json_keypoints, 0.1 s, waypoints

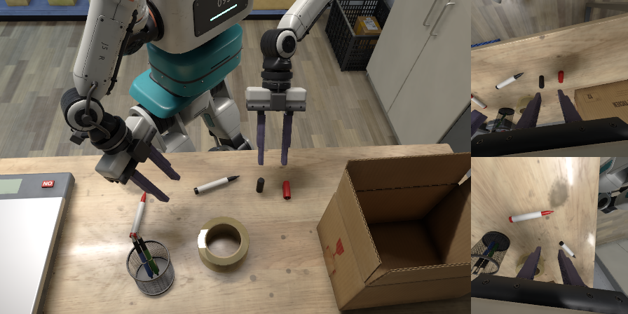R 331 -385 93, 36 28 -89, -33 93 16, 44. L 461 -172 100, 39 -43 -81, 74 67 0, 44. Camera 694 -613 748, -37 48 -80, 76 65 4
{"right": {"points": [287.2, -418.8, 199.2, 341.3, -415.3, 87.4, 320.0, -355.3, 97.6]}, "left": {"points": [414.0, -120.4, 198.2, 484.3, -150.8, 100.5, 437.1, -193.3, 100.4]}}

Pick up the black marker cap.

{"right": {"points": [292.8, -411.5, 195.4, 354.0, -391.7, 89.1, 317.0, -339.5, 97.1]}, "left": {"points": [408.8, -126.5, 198.1, 478.6, -158.0, 100.4, 430.7, -199.8, 100.4]}}
